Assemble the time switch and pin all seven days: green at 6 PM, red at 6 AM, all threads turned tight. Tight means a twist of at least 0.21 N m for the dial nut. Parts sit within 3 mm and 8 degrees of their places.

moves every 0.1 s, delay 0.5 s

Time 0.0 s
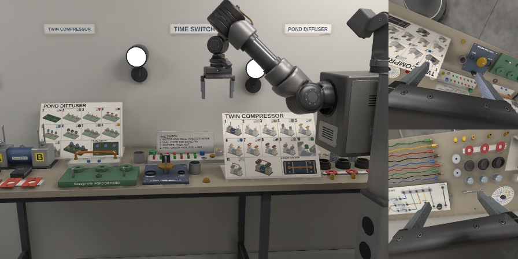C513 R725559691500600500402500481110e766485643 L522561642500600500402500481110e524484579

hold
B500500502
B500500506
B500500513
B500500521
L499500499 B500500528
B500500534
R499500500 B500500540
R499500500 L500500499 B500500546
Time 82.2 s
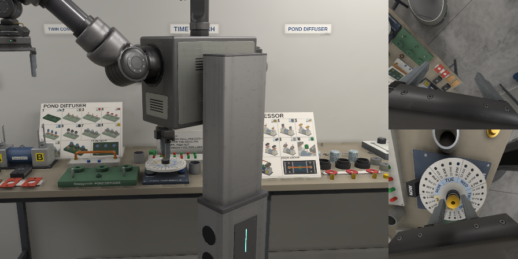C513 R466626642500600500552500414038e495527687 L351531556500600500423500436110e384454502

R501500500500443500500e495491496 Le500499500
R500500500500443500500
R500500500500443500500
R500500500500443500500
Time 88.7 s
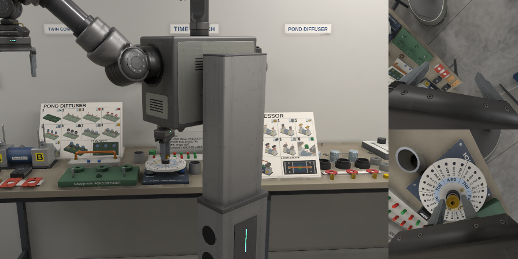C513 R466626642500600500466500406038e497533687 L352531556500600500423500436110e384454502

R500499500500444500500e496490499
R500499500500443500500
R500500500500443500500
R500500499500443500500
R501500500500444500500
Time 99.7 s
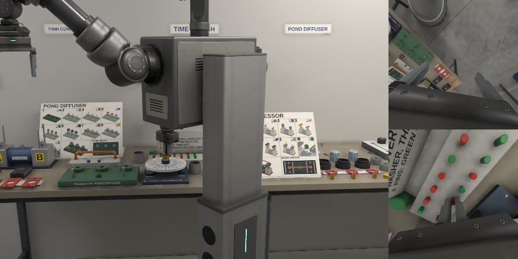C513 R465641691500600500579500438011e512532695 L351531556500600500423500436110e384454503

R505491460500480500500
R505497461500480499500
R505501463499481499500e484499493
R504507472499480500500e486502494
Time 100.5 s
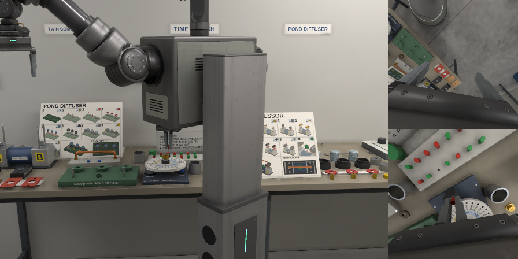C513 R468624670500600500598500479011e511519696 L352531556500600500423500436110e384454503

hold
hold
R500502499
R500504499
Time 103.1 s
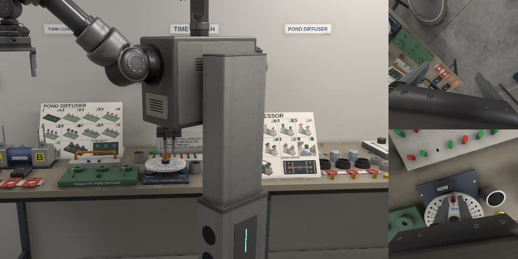C513 R469627662500600500600500503023e507522694 L351531556500600500423500436110e384454503

R505521533500520500500e511514503
R504528526500520500500
R503533516500519500500
R501532508501519500500
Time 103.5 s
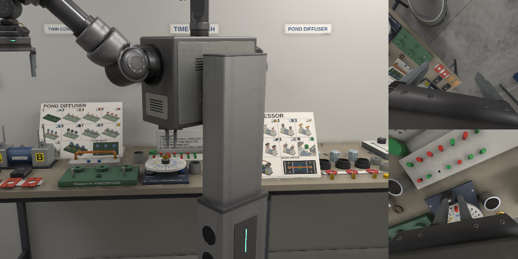C513 R471623678500600500598500483023e517519698 L352531556500600500423500436110e384454503

R500525502501515500500
R500516501501511500500
R500507500500506501500
hold
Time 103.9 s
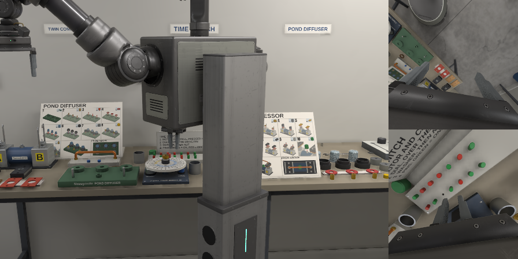C513 R473631689500600499591500459023e520524699 L351531556500600500423500436110e384454503

hold
R500500500500500500500
hold
R500500499500500500477
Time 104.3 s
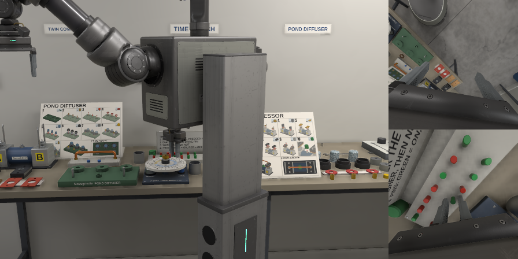C513 R473642691501600500580500440023e519533698 L351531557500600500423500436110e384454503

hold
hold
hold
hold
hold
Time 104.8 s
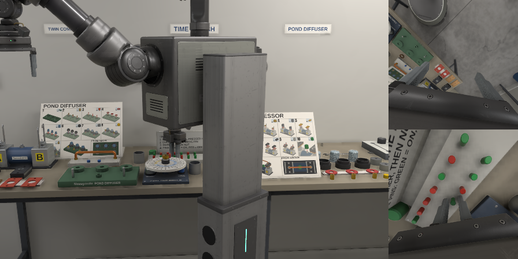C513 R473642691500600500578500438023e520533698 L352531556500600500423500436110e384454503

R500493501
R500482500
R501474494500502500500
R502472481500504499500
R503474470500507499500e499483501
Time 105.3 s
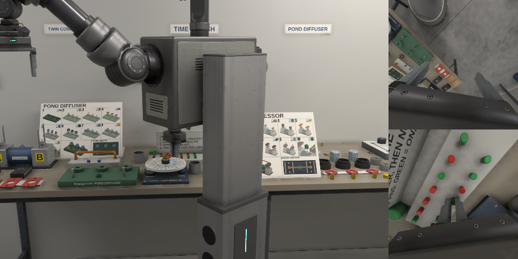C513 R473642691500600500578500438011e520533698 L351531556500600500423500436110e384454503

R504479464500511500500e497487500
R505484460500513500500
R504487459500514500500
R504490459499514500500
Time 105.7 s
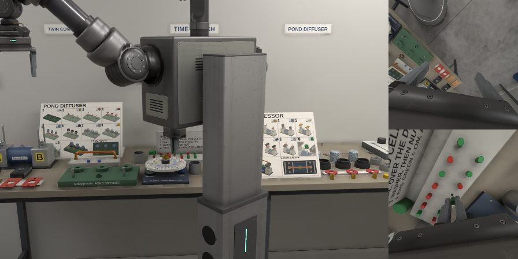C513 R473635690500600500577500437011e521530699 L351531556500600500423500436110e384454503

R505494460499514500500
R504500466499512500500
R502506478500510499500
R501508489500506499500
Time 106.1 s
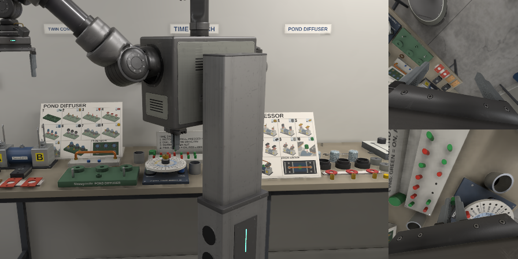C513 R475627675500600501567501426011e521524699 L351531556500600500423500436110e384454503

R501505496500503500500
hold
hold
hold
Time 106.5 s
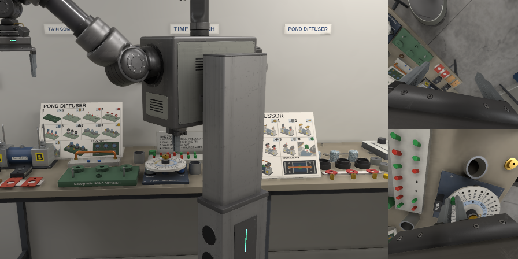C513 R477625660500600500552500415011e516526698 L352531556500600500423500436110e384454503

R499502500
R499504500
R500507500
R500508500
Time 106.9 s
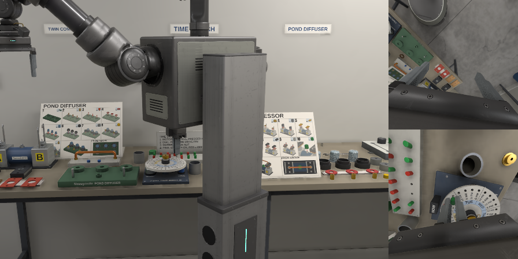C513 R477627658500600500548500413011e514528697 L351531556500600500423500436110e384454503

R500512500
R500514500
R500512500
hold
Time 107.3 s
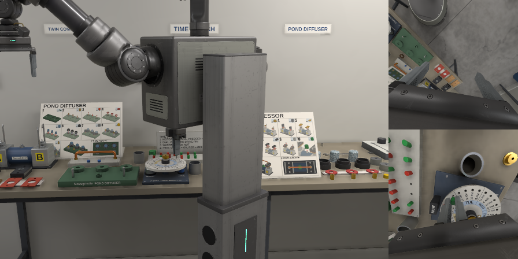C513 R477628658500600500549500413011e514529697 L351531556500600500423500436110e384454503

hold
hold
R500503500e498500499
R500501500500500500512e498497500
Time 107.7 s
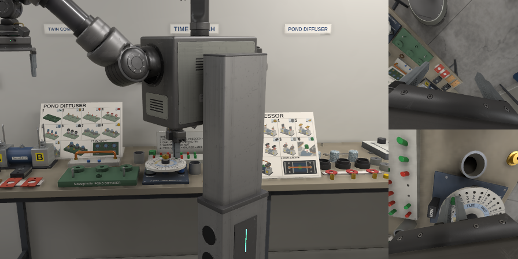C513 R477631658500600500549500413011e514532696 L352531556500600500423500436110e384454503

R500500500
hold
hold
R501497500
R501488500
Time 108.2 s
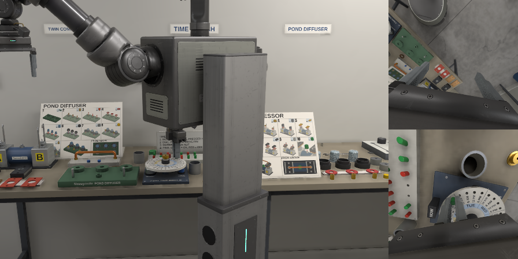C513 R477631658500600500549500413011e513532696 L352531556500600500423500436110e384454503

R500478503
R501474514500498500500
R504477526500496500500
R506491536500493500500
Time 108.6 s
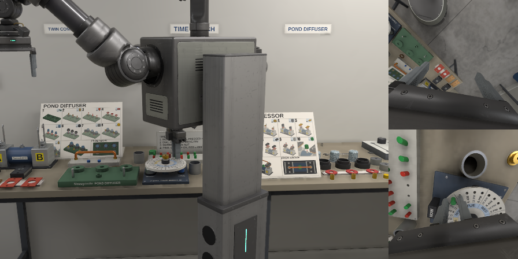C513 R477631658500600500549500413023e513531696 L351531556500600500423500436110e384454503

R507506541500491500500
R507517541500490500500
R506521541500490500500e518508504
R506524539500490500500e511508502
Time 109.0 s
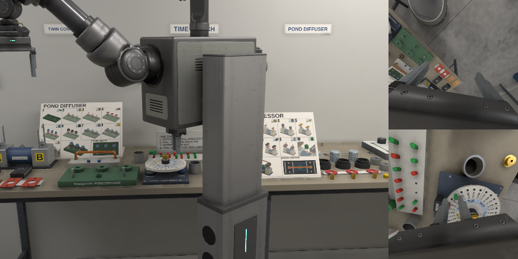C513 R477622663500600500551500414023e518523698 L351531556500600500423500436110e384454503

R505526536500490500500
R504528526500490500500
R503528516500491500500
R501523508501492500500
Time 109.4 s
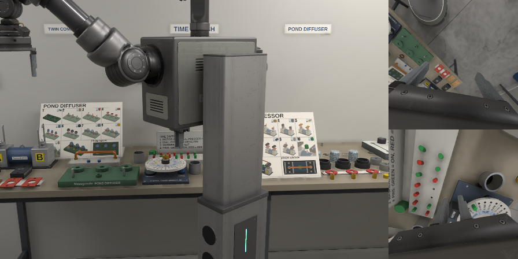C513 R480627680500600500562500422023e527525701 L352531557500600500423500436110e384454503

R501515502501494500500
R500508500
hold
hold
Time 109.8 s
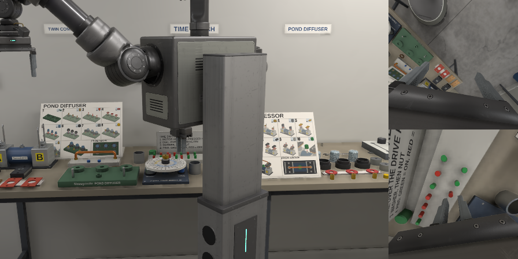C513 R481637691500600499571499430023e529528701 L351531556500600500423500436110e384454503

hold
R500499500500500501477
hold
R500500500500500500500
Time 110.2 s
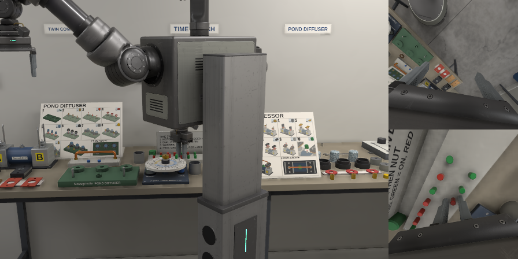C513 R482642692501600500576499435023e527533700 L351531556500600500423500436110e384454503

hold
R500498499
R500488499
R500477497
R501471484500496500500
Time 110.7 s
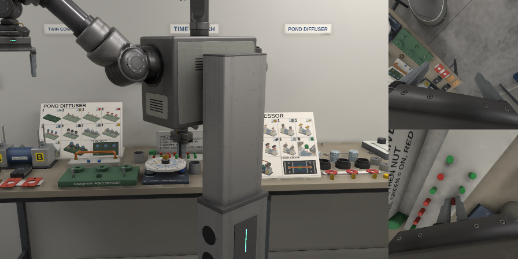C513 R482642692500600500576500435011e528533700 L351531556500600500423500436110e384454503

R501471468500492500500
R501476456500486500500e490483499
R501482450500482500500
R501486447499480499500
